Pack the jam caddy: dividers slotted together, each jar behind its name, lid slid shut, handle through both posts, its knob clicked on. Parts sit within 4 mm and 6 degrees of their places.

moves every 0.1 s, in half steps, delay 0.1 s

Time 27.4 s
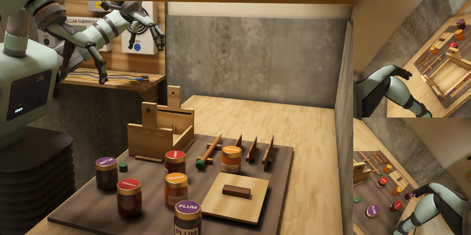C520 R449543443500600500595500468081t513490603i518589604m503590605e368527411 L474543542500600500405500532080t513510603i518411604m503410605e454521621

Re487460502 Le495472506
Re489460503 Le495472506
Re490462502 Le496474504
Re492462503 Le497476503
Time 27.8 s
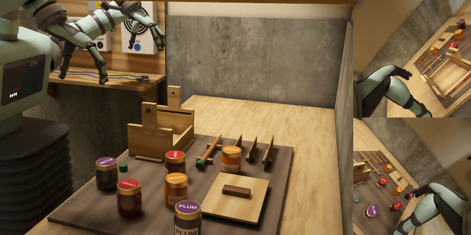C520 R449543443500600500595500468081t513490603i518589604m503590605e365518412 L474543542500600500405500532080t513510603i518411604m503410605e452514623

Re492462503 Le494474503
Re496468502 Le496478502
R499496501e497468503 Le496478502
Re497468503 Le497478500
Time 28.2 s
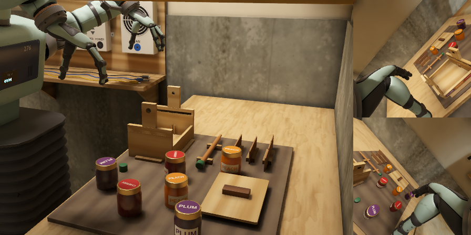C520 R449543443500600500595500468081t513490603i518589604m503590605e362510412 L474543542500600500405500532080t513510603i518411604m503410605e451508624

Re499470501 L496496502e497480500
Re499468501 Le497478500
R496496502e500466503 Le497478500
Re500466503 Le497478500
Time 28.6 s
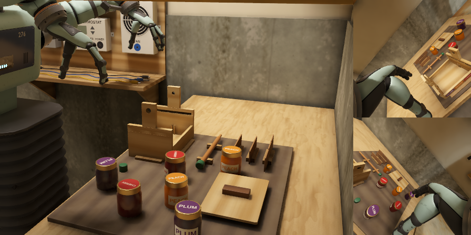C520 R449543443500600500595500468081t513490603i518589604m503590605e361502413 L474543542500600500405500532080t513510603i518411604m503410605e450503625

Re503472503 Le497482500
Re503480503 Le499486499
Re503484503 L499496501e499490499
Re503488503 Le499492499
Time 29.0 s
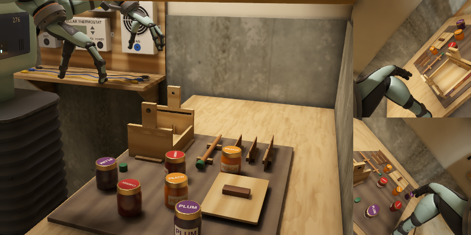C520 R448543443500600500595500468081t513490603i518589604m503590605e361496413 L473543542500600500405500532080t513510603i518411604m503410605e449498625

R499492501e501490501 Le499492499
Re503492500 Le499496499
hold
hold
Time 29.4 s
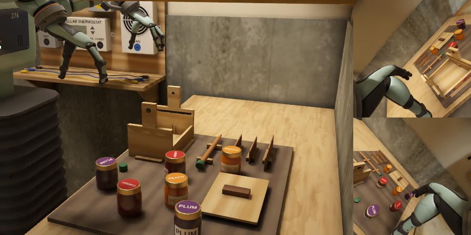C520 R449543442500600500595500468081t513490603i518589604m503590605e361493413 L474543542500600500405499532080t513510603i518411604m503410605e448496625

hold
hold
hold
hold
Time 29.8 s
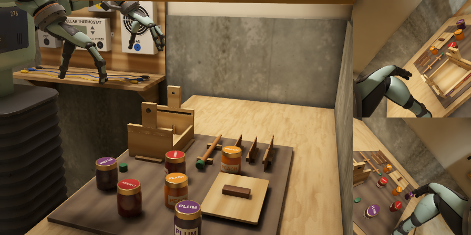C520 R449543442500600500595500468081t513490603i518589604m503590605e361493413 L474543542500600500405499532080t513510603i518411604m503410605e448496625

B501500500
B507503497
B519508493
B532513489
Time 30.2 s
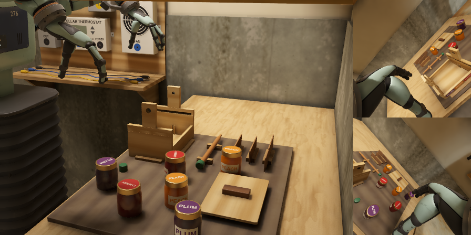C520 R448543442500600500595500468081t513490603i518589604m503590605e362493413 L474543541500600500405500532080t513510603i518411604m503410605e450496624

B542517485
B550520482
B555521480
B555521480
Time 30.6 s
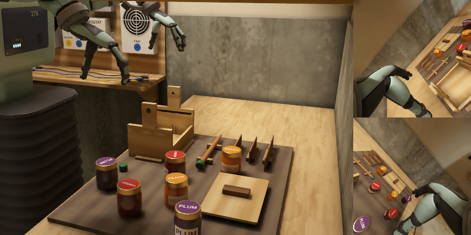C520 R463543439500600500593500463081t513490603i518589604m503590605e375493414 L493543537500600500407500536080t513510603i518411604m503410605e472497621

B551520481
B544517484
B535514487
B524509492
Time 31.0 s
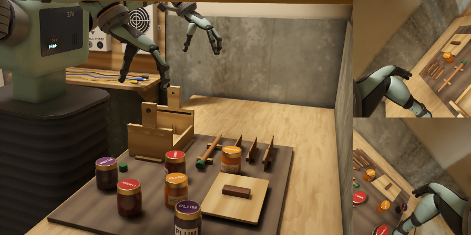C520 R483543433500600500591500458081t513490603i518589604m503590605e391493413 L518544529499600500409499542080t513510603i518411604m503410605e500496614

B510504497
hold
hold
hold
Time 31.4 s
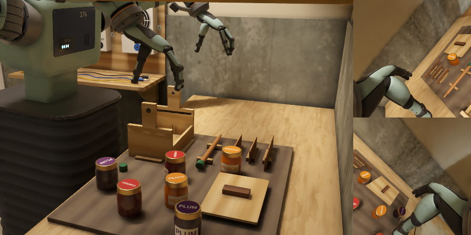C520 R487543432500600500590500457081t513490603i518589604m503590605e395493413 L524543527499600500410499543080t513510603i518411604m503410605e508496613

hold
hold
hold
hold
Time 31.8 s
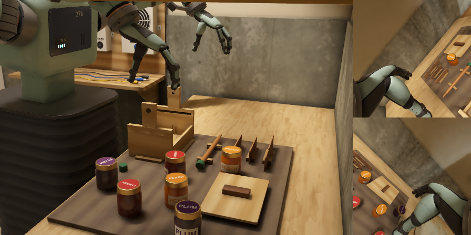C520 R486543432500600500590500457081t513490603i518589604m503590605e396493413 L523543527500600500410500543080t513510603i518411604m503410605e508496612

hold
hold
hold
hold
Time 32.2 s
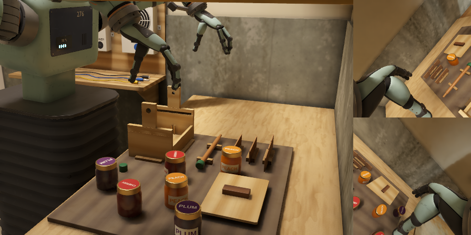C520 R486543432500600500590500457081t513490603i518589604m503590605e396493413 L523543527500600500410500543080t513510603i518411604m503410605e508496613

Li501500500
Li502500500m501500500
Lm502500500
hold
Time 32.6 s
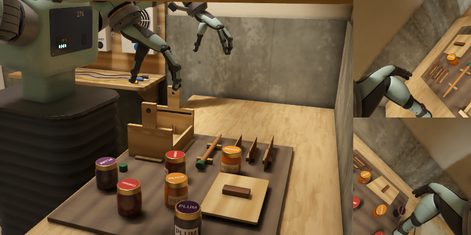C520 R487543432500600500590500457081t513490603i518589604m503590605e396493413 L523543527500600500410500543080t513510603i519411604m504410605e508496612

hold
hold
hold
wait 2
Ri501500500m501500500
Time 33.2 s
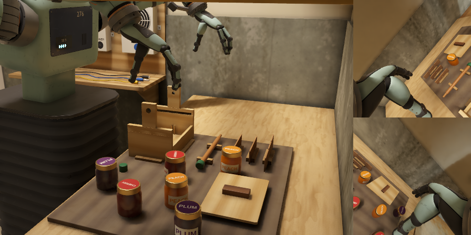C520 R486543432500600500590500457081t513490603i518589604m504590605e396493413 L523543527500600500410500543080t513510603i520411604m505410605e508496612

Ri502500500
Rm502500500
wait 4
L499498501
L505500494
L520504475499500499500
L542514449496498499500
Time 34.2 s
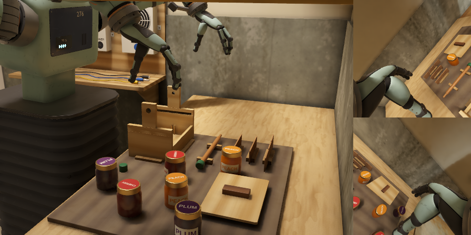C520 R486543432500600500590500457081t513490603i520589604m505590605e396493413 L524543527500600500410500543080t513510603i520411604m505410605e508497612

L564530426494498497500e525552433
L576548413494496497500e524574416
L576568410494494497500e517586409
L568584419497494497500e506590409
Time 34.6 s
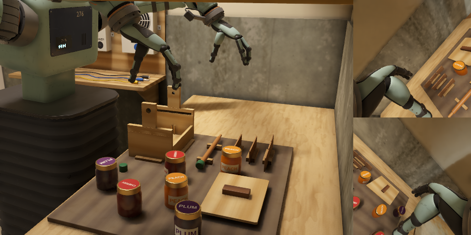C520 R486543432500600500590500457081t513490603i520589604m505590605e396493413 L537550511500600497409501541080t513510603i520411604m505410605e513506598

L553592435501494499500e496588414
L535586454504492498500e488576428
L520570470504494498500e485560445
L508544486
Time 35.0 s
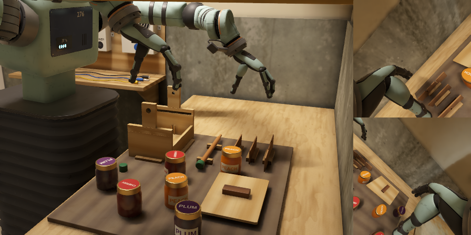C520 R486543431500600500590500457081t513490603i520589604m505590605e396493413 L549569496500600499407500537080t513510603i520411604m505410605e513524579

hold
L500500503
hold
hold
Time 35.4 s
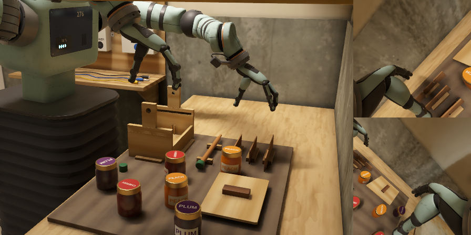C520 R486543432500600500590500457081t513490603i520589604m505590605e396493413 L551575494500600500407500536080t513510603i520411604m505410605e511528576

hold
hold
L497496503
L496494504
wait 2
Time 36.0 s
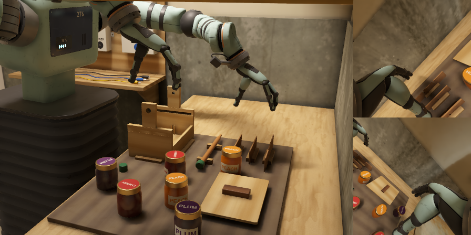C520 R486543431500600500590500457081t513490603i520589604m505590605e396493413 L551575494500600500407500536080t513510603i520411604m505410605e511528576

hold
L510498498500500497500t500496501i500508501m500505500
L521506495497498494500t500490501i500513501m500511500
L534532490497498492500t500489501i500514501m500512500
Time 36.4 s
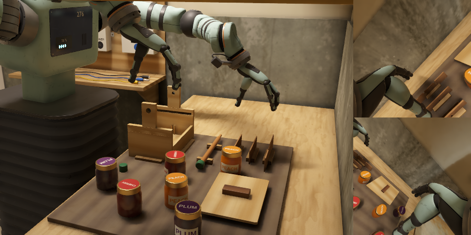C520 R486543432500600500590500457081t513490603i520589604m505590605e396493413 L552575493502600500407502536080t513508604i520416605m505413605e511528576

L542558487497500492500t500487500i500511500m500512500
L536572487497500492500t500489500i500511500m500512500
L527574492495500490500t500489500i500511500m500512500
L514564497497500492500t500487500i500511500m500512500
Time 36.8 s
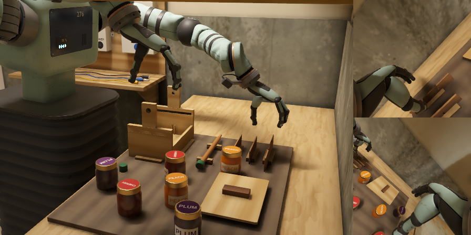C520 R486543431500600500590500457081t513490603i520589604m505590605e396493413 L561589490507600498407508535051t513494605i520431606m505429605e508534570

L504544501498500493500t500489500i500512500m500512500
L499524504498500496500t500490500i500506500m500511500
Lt500491500i500506500m500505500
Lt500497500m500504500
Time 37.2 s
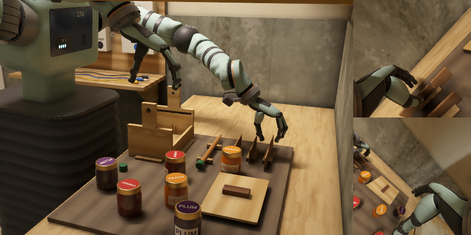C520 R486543432500600500590500457081t513490603i520589604m505590605e396493413 L562597490511599496407512535026t513481605i520443606m505442605e506540567

Lt500496500
L499498501t500494499i500504499m500505499
L497508503t500496500i500506500m500505500
L496518502499500499500t500495500m500505500
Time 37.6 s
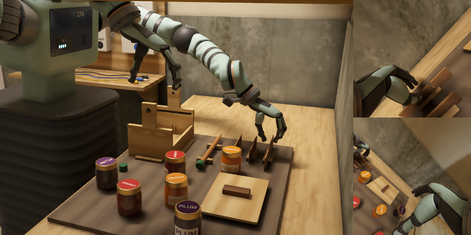C520 R486543431500600500590500457081t513490603i520589604m505590605e396493413 L562598490511599496407512535016t513475604i520447605m505446605e506540567

L496522502t500496500i500505500m500504500
L497520503t500495500i500506500m500505500
L499510504t500495500i500506500m500505500
Lt500496500i500506500m500505500
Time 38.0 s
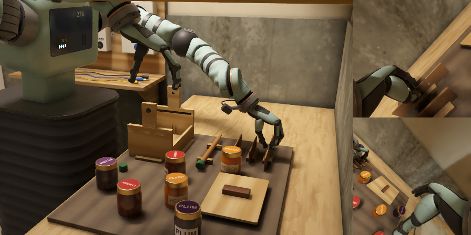C520 R486543431500600500590500457081t513490603i520589604m505590605e396493413 L562603490512599496407512535005t513470605i520453606m505452605e504543566

Lt500495500m500505500
Lt500492497i499506498m500503498
Lt503476489i496513494m499510494
Lt505464477i494519489m498516489
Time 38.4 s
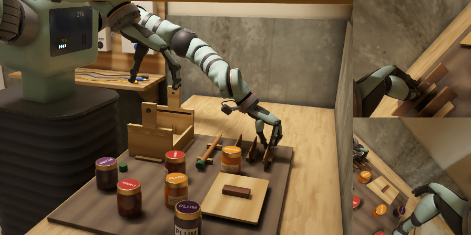C520 R486543432500600500590500457081t513490603i520589604m505590605e396493413 L562603490512599496407512535000t513468605i520457606m505456605e504543566

L497494503t506462474i494521488m498517488
L497472503500502500500i495523488m498518488
L497448503500504500500t506464475e515472514
L490426507499510501500i493523487e522460529
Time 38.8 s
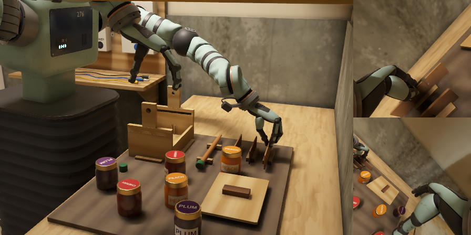C520 R486543431500600500590500457081t513490603i520589604m505590605e396493413 L562599490512599496407512536000t513465604i520457606m505456604e505542567

L476416511499516501500
L447432516500520500500
L419460525500520500500
L406474530500518500500
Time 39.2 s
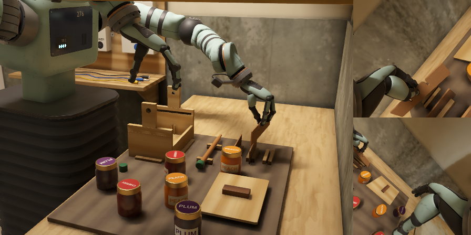C520 R486543432500600500590500457081t513490603i520589604m505590605e396493413 L553585492511599494413513547000t513465604i520457606m505456605e510535576

L402478529501518501500e507492551
L402482529501518501500e506490541
L400482527500518503500
L400482527500518503500
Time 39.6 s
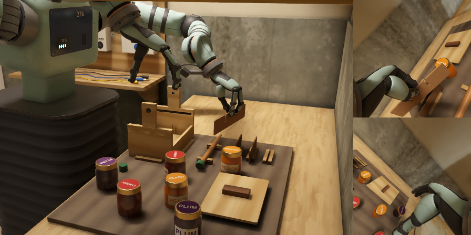C520 R486543432500600500590500457081t513490603i520589604m505590605e396493413 L532581498511599492420513558000t513465604i520457606m505456605e512533589

L402480529501518501500
L402482529501516501500
L402486529500516503500
L409498527500514503500e499502507
